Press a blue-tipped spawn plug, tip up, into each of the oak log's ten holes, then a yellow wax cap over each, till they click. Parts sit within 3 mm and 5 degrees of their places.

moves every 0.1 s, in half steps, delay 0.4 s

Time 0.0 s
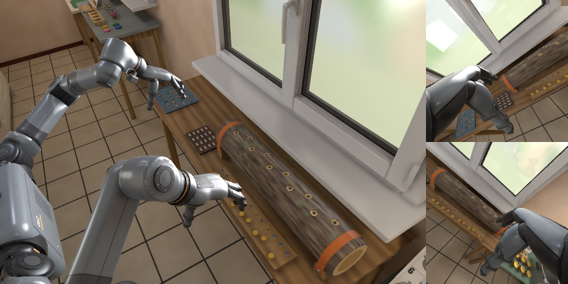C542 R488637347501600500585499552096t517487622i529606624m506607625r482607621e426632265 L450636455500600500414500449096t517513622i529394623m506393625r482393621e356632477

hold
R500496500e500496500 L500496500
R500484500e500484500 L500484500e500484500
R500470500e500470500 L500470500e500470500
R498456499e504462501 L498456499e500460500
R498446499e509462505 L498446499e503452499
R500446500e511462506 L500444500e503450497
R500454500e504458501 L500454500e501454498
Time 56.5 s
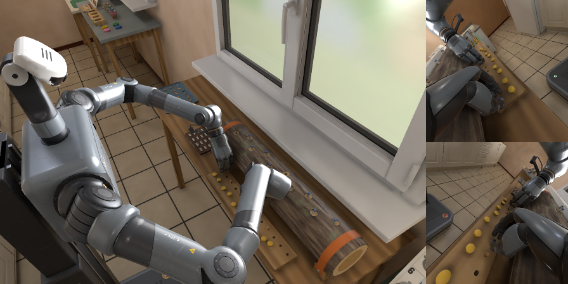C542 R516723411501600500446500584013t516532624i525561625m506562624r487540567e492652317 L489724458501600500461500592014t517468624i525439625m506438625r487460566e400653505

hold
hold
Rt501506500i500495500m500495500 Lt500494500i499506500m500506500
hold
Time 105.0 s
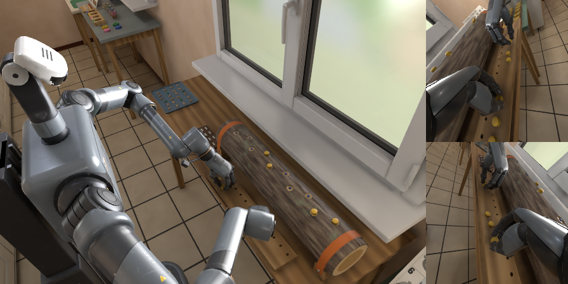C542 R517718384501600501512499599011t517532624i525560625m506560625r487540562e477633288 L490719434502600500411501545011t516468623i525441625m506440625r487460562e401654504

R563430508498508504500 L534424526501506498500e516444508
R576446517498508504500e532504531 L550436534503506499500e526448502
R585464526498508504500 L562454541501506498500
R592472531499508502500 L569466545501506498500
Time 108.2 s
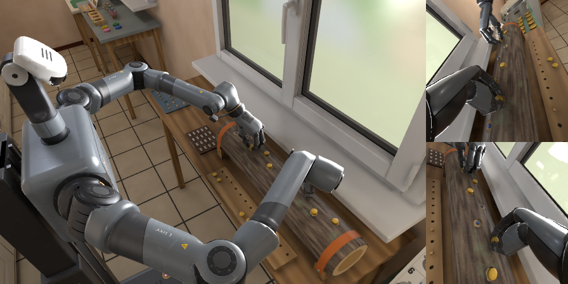C542 R560690396496600499530502595011t516532624i525560625m506560625r487541561e493635311 L520691453505600502417503555011t517469624i525441625m506440625r487459561e416636502

Rt500495500i500505500m500505500r500500501 Lt500505500i501493500m500494500r500500501
Rt500497500m500504500r500499503 Lt500503500m500495500r500501503
Rm500502500r500499504 Lt500501499i500496500m500497500r500501504
Lt500499499r500501504
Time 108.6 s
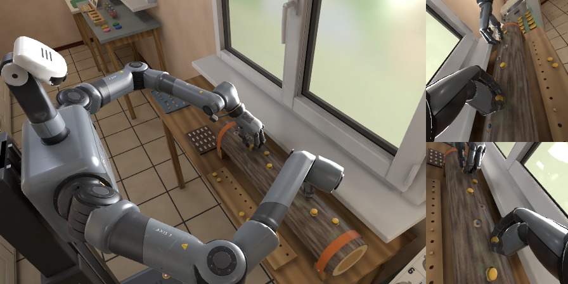C542 R560690396496600499530502595015t516530624i525561625m506562625r487541561e493635311 L520691453505600502417503555015t517471624i525440625m506439625r487459561e416636502

R498498499r500500502
R498492499 L500492500
R498482499r500500501 L498482499
R487474494e493482483 L489472495e495478506
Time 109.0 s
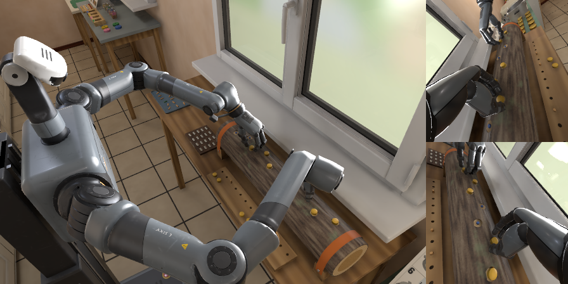C542 R560690396496600499530502595023t516527624i525566625m506566625r487540565e493635311 L520691453505600502417503555023t517474624i525434625m506434625r487460564e416636502

R469472485500504500500e484476465 L477472489499498502500e486478511
R443486479501512498500e470472443 L456484481499494502500
R420502477501516498500e461472434 L435502473499490502500
R405512480501518498500e456470432 L423514471499490502500
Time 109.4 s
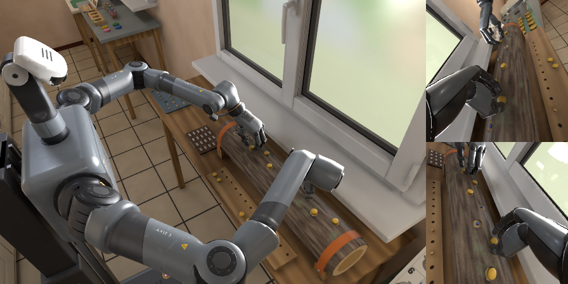C542 R559688395496600499530502595023t516527624i525566625m506566625r487540566e493633310 L519689453505600502417503555023t517473623i525434625m506434625r487460566e415634503

R401518485501520498500 L419522474499490502500
R402526490501520498500 L420532477498488504500
R405534494501520498500 L425542481498488504500
R413546504503520499500 L436556489498490504500
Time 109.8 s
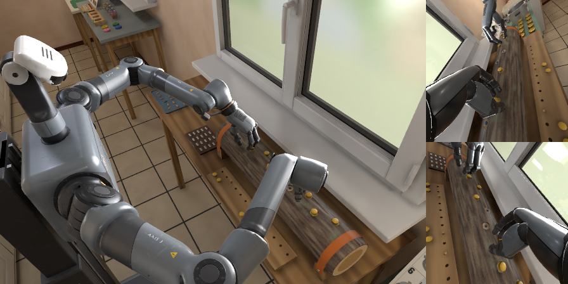C542 R546686391498600499538501592023t516527624i525566625m506566625r487540566e485627297 L509687449504600502414503551023t517473623i525434625m506434625r487460566e407633507

R421560515503518499500 L451568496499490502500
R439572526501516498500 L466580501499492502500
R456582532501512498500 L477584506499494502500
R472584526501506498500 L488578507499496502500
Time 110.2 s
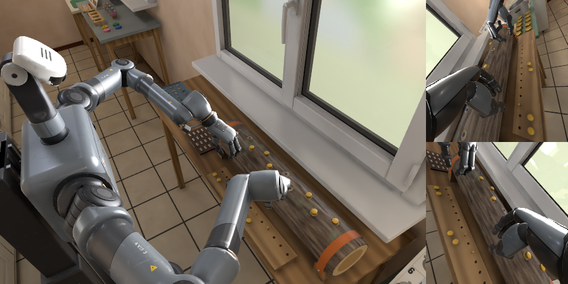C542 R528691389500600500550500587023t516527624i525566625m506566625r487540566e479624289 L494693444503600501410502544023t517473623i525434625m506434625r487460566e399637509

R483580516 L494570504
R492564507 L499552502
R499544502 L500536500
R500522500 L500520500
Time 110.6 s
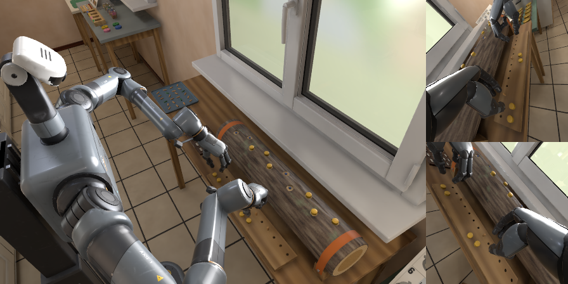C542 R513708395500600501560499580023t516527624i525566625m506566625r487540566e478640290 L485711445501600500407501538023t517473623i525434625m506434625r487460566e392648508

R500508500
hold
hold
R501504503 L503502499
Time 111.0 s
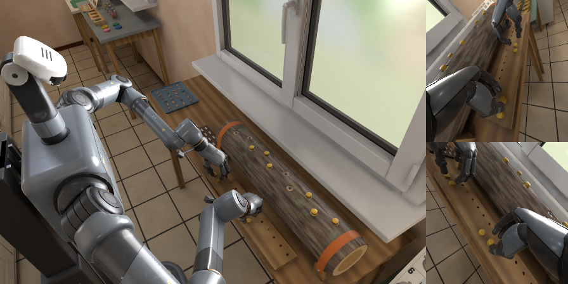C542 R512720396501600501560499580023t516527624i525566625m506566625r487540566e477648292 L485721445501600500407501537023t517473623i525434625m506434625r487460566e392653507

R503508504 L505508498
R503514504 L505514498
R502518501 L502518501
R500516500 L500516500
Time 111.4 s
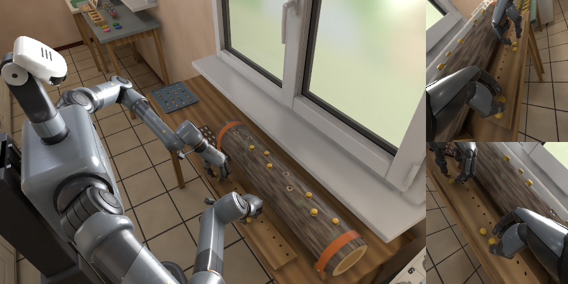C542 R512721396501600501560499580023t516527624i525566625m506566625r487540566e477649292 L485721445501600500407501537023t517473623i525434625m506434625r487460566e392653507

R498510499 L498510499
L500504500
R500502500
Rt501501500
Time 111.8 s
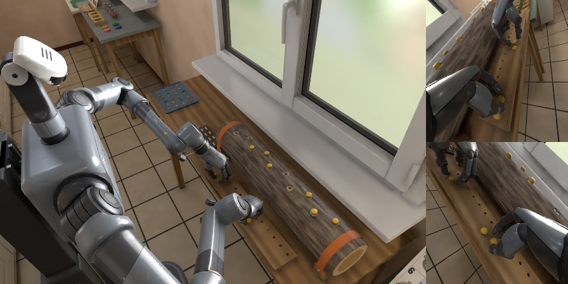C542 R512724397501600501560499580023t516527624i525566625m506566625r487540566e477651293 L486725445501600500407501537023t517473623i525434625m506434625r487460566e392655506

Rt501501499
Rt501508500i499494500m500494500 Lt500495500i499506500m500505500
Rt501507500
Ri499494500m500494500 Li499506500m500505500
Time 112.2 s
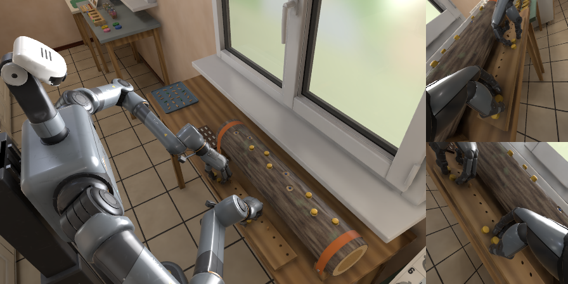C542 R512725397501600501560499580023t516527624i525566625m506566625r487540566e477651293 L486725445501600500407501537023t517473623i525434625m506434625r487460566e392655506

Rt500507499i499494499m500494499 Lt500496500i499506500m500506500
Rt500503499i499494499m500499499 Lt500496500i499506500
Rt500505498i500498499m500498499 Lt500501500i499507499m500501499
Rt501507498r500500498 Lt501496499i500503499m500502499
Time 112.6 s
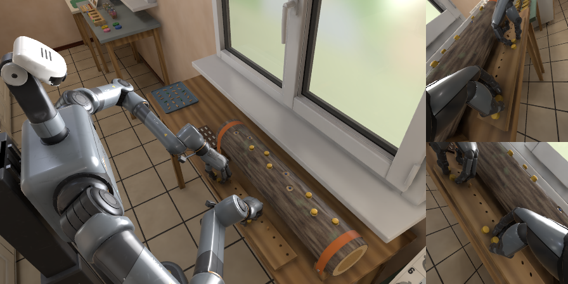C542 R512725397501600501560499580014t517531624i525561625m506561625r487540566e477651293 L486725445501600500407501537014t517469623i525439625m506438625r487460566e392655506

Rr500500497 Lt501495498r500500498
R500494500 L500494500m500502499r500500497
R500482500i500497500m500497499r500500497 L498480499t501495499i500501499
R500460500e509466495 L500458500r500500497e503470512
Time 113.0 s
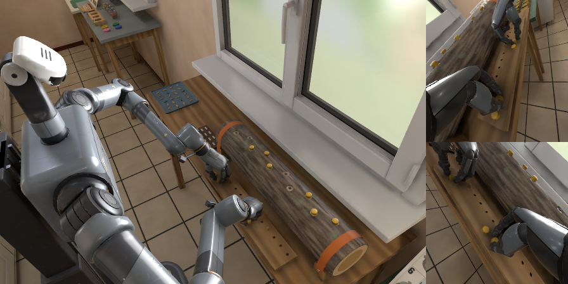C542 R512725397501600501560499580011t516531624i525558625m506560625r487540566e477651293 L486725445501600500407501537012t516470624i524443626m506440625r487460566e392655506

R501440498e511452492 L501434503
R507422495500496500500e505442485 L503416508497502501500
R515408492500492500500e504430487 L507402512497504501500
R526406493500486500500 L520402523499504502500
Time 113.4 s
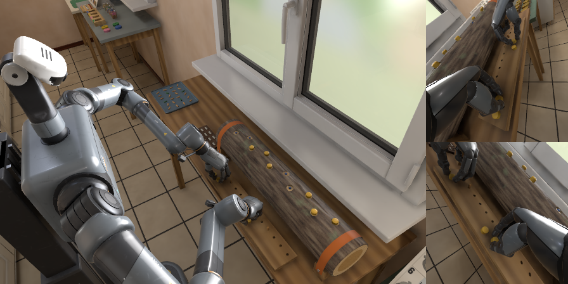C542 R512724397501600501560499580011t517533624i525560625m506560625r487540563e477650293 L486724445501600500407501537011t517469623i524442625m506441625r487460564e392654506

R538408496501482498500 L539408535499506502500
R556422505501480498500 L557426543498508504500
R573436515501478498500 L573446551498508504500
R585454522499478497500 L584462556498508504500
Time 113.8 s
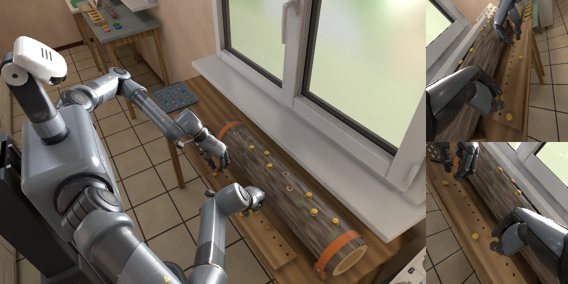C542 R514705396501600501557498582011t517533624i525559625m506560625r487540562e479634290 L487704447501600499408501539011t517469624i525442625m506441624r487460562e393639510

R591468529499478497500 L587472558498508504500
R585482530501478498500 L583482554499508502500
R573496529501478498500 L575496548499506502500
R551508523502482496500 L555508533499506502500
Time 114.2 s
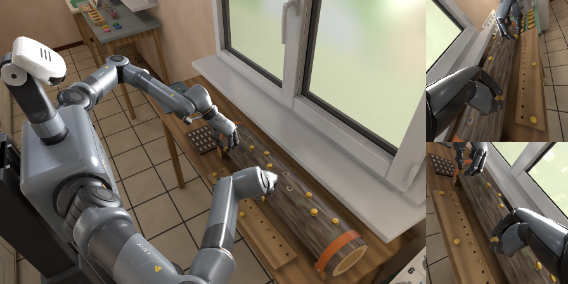C542 R527689397503600502544496590011t517533624i525559625m506560625r487540562e483627294 L500690457499600498410500544011t517469624i525442625m506441624r487460562e401631509

R525518512499490497500 L530518517
R508518502499496497500 L508520506
R501508498501498498500
hold
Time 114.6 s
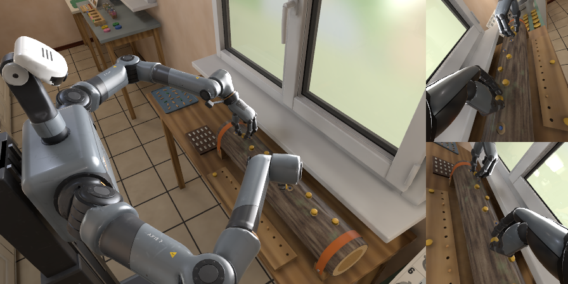C542 R545686403504600504529496596011t517533624i525559625m506560625r487540562e490630305 L517687468496600497413498549011t517469624i525442625m506441624r487460562e413632504

hold
Lt499496499m500501500r500499499
R500502500 L502502501
R499504502 L500502500
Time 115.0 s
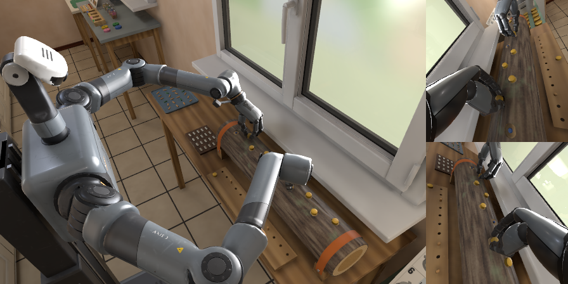C542 R547689404505600504525495597011t517533624i525559625m506560625r487540562e491632306 L519690469496600497413498550011t517469624i525442625m506441624r487460562e414634504

R499504502 L501504498
R499504502 L501504498
R500504500 L500504500
hold
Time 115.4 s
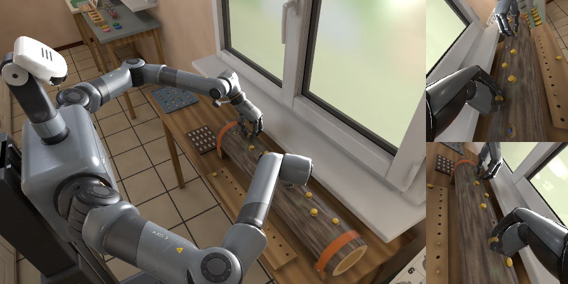C542 R547689404505600504525495597011t517533624i525559625m506560625r487540562e491632306 L519690469496600497413498550011t516469624i525442625m506440625r487459561e414634504

hold
hold
Rt500502499i500498499m500499499 Lt501498500i500501500m500501500
Rt500501500i500499500m500499500 Lt500501500i500501500m500501500
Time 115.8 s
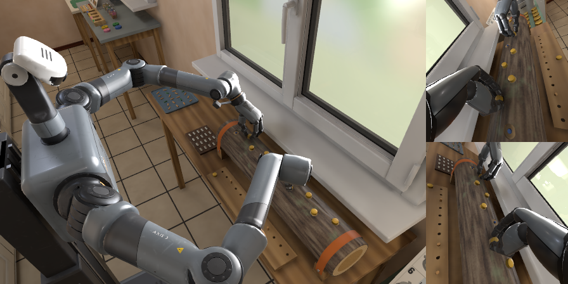C542 R547690405505600504525495597011t517533624i525559625m506560625r487540562e491633306 L519691469496600497413498550011t516469624i525442625m506440625r487459561e414634503

Rt500499500i500501500m500501500 Li500499500m500499500
Rt500499500i500502500m500502500 Lt500502500i500498500m500498500
Rt500498500i500503500m500503500 Lt500502500i500497500m500497500
Rt500497500i500504500m500503500 Lt500503500i500497500m500497500
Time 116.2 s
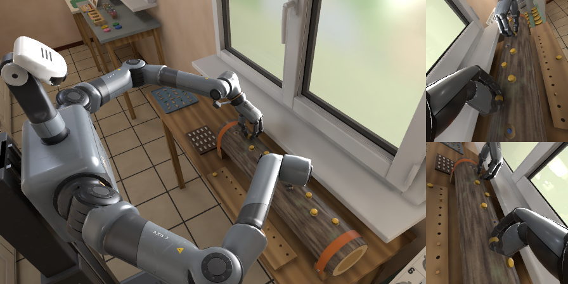C542 R547690405505600504525495597012t517532624i525559625m506560625r487540562e491633306 L519691469496600497413498550012t516469624i525441625m506440625r487459561e414634504

Rt500496500i501507500m500505500r500500502 Lt500506500i501494500m500496500r500500502
Rt500498500i500505500m500503500r500500503 Lt501506500r500501504
Rr500500504 Lr500501505
Ri500500499 Lt501502500m500499499
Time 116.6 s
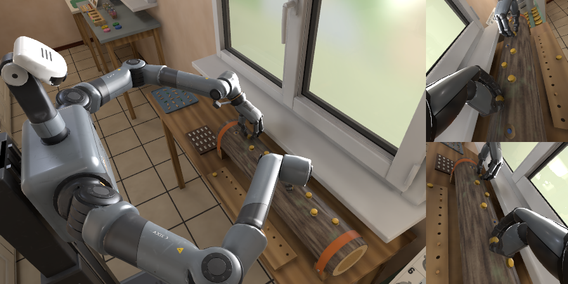C542 R547690405505600504525495597015t517530624i525562625m506563625r487540562e491633306 L519691469496600497413498550015t516470624i525439625m506437625r487459561e414634504

R500496500r500500502 L500494500t500498500r500500502
R500486500 L500486500t500497500i500499499
R491476496 L492478494t500497500e493482505
R477472489500498500500 L476472486
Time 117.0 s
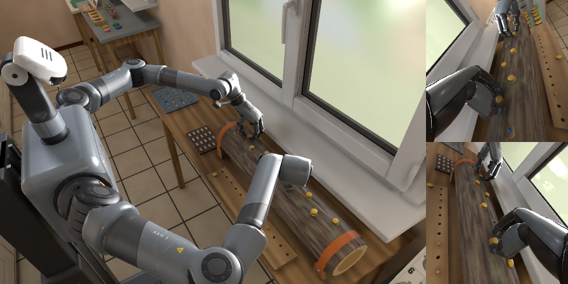C542 R547690405505600504525495597022t516527624i525567625m506566625r487540566e491633306 L519691469496600497413498550025t517476624i525434625m506434625r487460566e414634504

R453480482499496502500 L451478476501498498500i500500501
R425496477498494504500 L425494466
R404512478498492504500 L409512458501498498500i500501500
R398524481499492502500e467478457 L404522455501496498500
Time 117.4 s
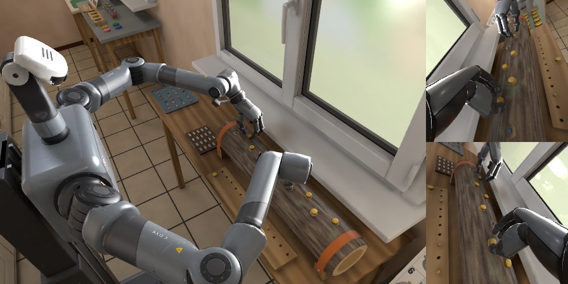C542 R545686404505600504525495597022t516527624i525566624m506566625r487540567e490630304 L517687468496600497413498550023t517473624i525433624m506434624r487460566e412631505

R402536486498492504500 L405534458501496498500
R410550494497490505500 L410546461501498498500e438506512
R423568507498490504500 L425562470501498498500
R442584518498492504500 L444586482501498498500
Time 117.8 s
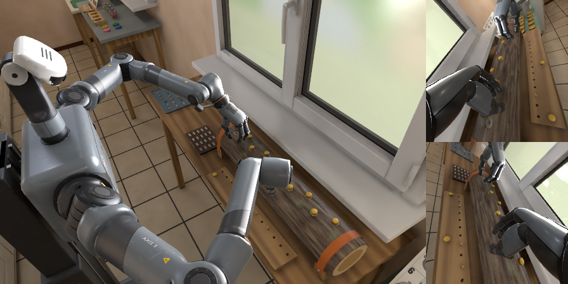C542 R529687400504600503520496598022t516527624i525566624m506566625r487540567e486627297 L502688461499600498412499548023t517473624i525434625m506434624r487460566e402630509

R461592521498494504500 L464598491501498498500
R478592518 L481596497
R488580512 L491584500
R496560505 L497564501
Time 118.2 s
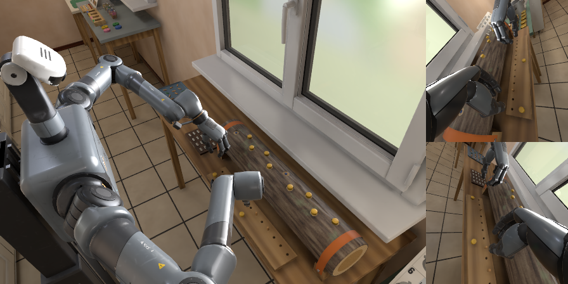C542 R509702400501600501513499599022t516527624i525566624m506566625r487540567e483631294 L483701453501600500411501546023t517473624i525434624m506434624r487460566e387635512

R500538500 L500538500
L500516500
L500502500
hold
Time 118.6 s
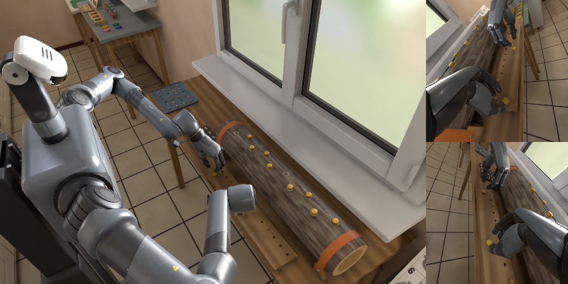C542 R506719403500600500512500599022t516527624i525566624m506566625r487540567e484642297 L481719453501600500411501545023t517473624i525434624m506434624r487460566e386645510

R500500500
hold
hold
R500504504 L504504497
R501508507501500498500 L506510496
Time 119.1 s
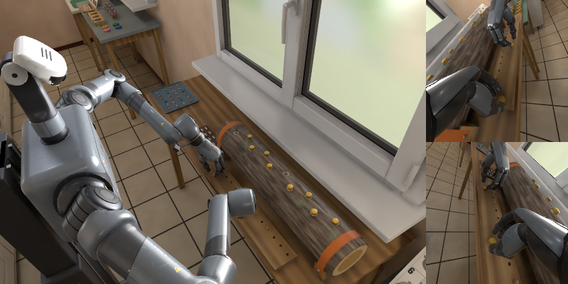C542 R506721403500600501512499599022t516527624i525566624m506566625r487540567e483643297 L481721453501600500411501545023t517473624i525434624m506434624r487460566e386646510

R502514505 L505516498501500503500
R501518503 L503518499
R499516502 L500514500500500500500
R500510500 L498510499
hold
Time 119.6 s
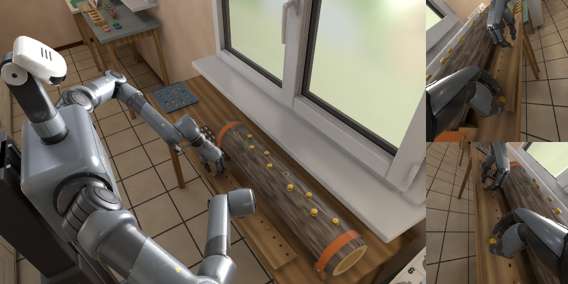C542 R507723404501600501512499599022t516527624i525566624m506566625r487540567e484645298 L482723452501600500411501545023t517473624i525434624m506434624r487460566e387648509

R500502500 L500502500
R500502500
Rt500507500i500496501m500494500 Lt500495500i500504500m500505500
hold
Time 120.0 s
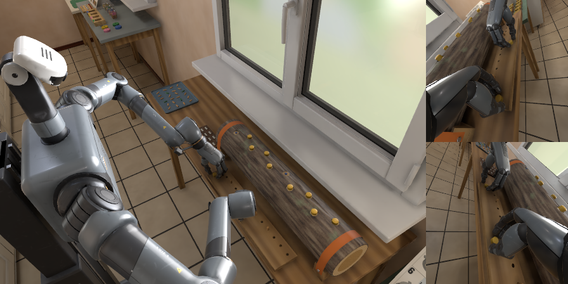C542 R507725404501600501512499599022t516527624i525566624m506566625r487540567e483647299 L482725452501600500411501545022t517473624i525434624m506434624r487460566e387649509

Ri500495500m500494499
Rt501507499i499493499m500494499 Lt500495500i500504500m500505500
Rt501502499i499493499m500499499 Lt500495500i500504500m500505500
Lt500497500i500504500m500501500
Rt501506498i500500499m500498499 Lt500500499i500504500m500499499
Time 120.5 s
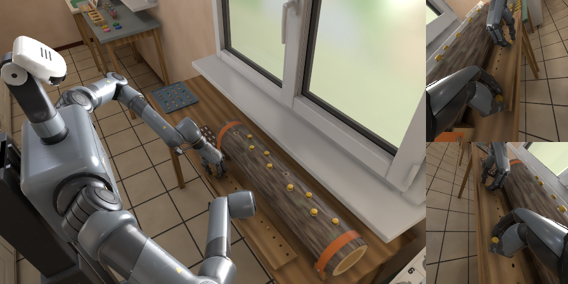C542 R507725404501600501512499599015t516531624i525563625m506561625r487540567e483647299 L482725452501600500411501545016t517470624i525437624m506438624r487460566e387649509

Rt501508498i500500499m500497499r500500498 Lt500495499i500501500m500503499
Rr500500497 Lt500493498m500504499r500500498
Ri500498500 Lr500500497
R500494500t500506499r500500497 L500496500i500501499
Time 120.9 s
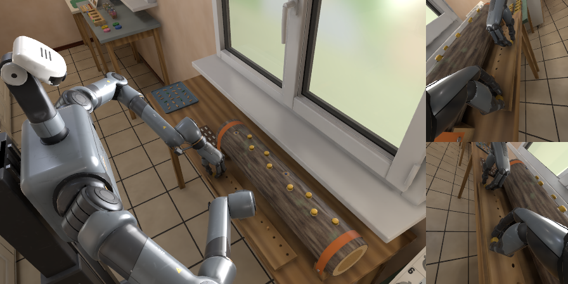C542 R507725404501600501512499599012t516531624i525558625m506560624r487540567e483647299 L482725452501600500411501545012t517468624i525441625m506440625r487460566e387649509

R500484500 L500486500r500500497
R500464500 L500468500
R501444498 L499452502e499464511
R504428500 L497436505
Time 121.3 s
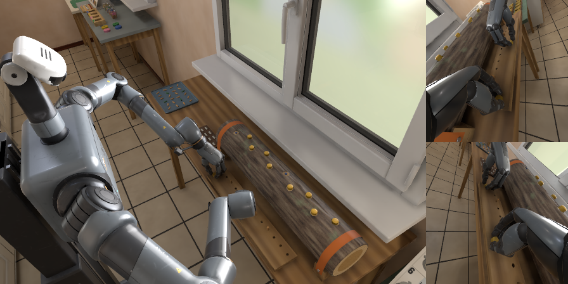C542 R507725404501600501512499599011t517533624i525560625m506560625r487540564e483646299 L482725452501600500411501545011t517468624i525441625m506440625r487460564e387649509

R511414501 L499424511
R521408502497502501500 L504416520500500500500
R532410507496502503500 L507414526501498498500
R548422517498502504500 L517422533
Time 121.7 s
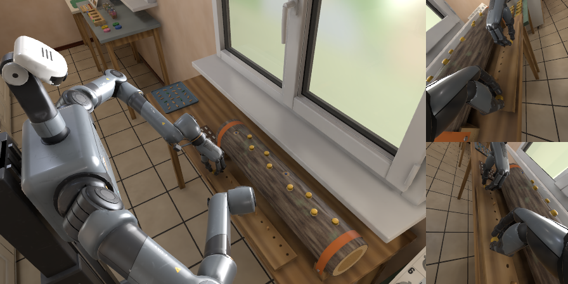C542 R507716404501600501512499599011t516533624i525560625m506560625r487540562e484640297 L481718452501600500411501545011t517467624i525440624m506440625r487460562e387642511

R564438524498504504500 L531432542501500498500
R577454533e529492541 L546444551501500498500
R584468537499504502500 L556458554
R587476540497504501500 L562470555501498498500
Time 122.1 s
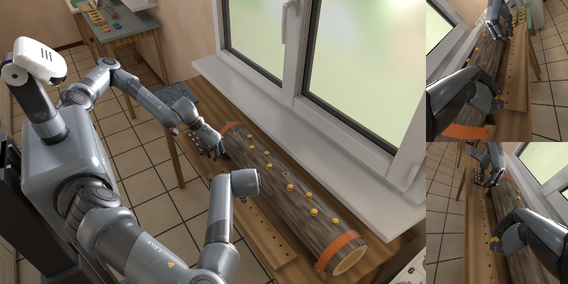C542 R512697405500600500513500599011t516533624i525560625m506560625r487540562e486631298 L482700457502600500411501545011t517467624i525440624m506440625r487460562e384631512

R586480542497504501500 L565478554
R579488539 L561488548502498496500
R566502532499502502500 L550500538e537504493
R547512523 L535512524
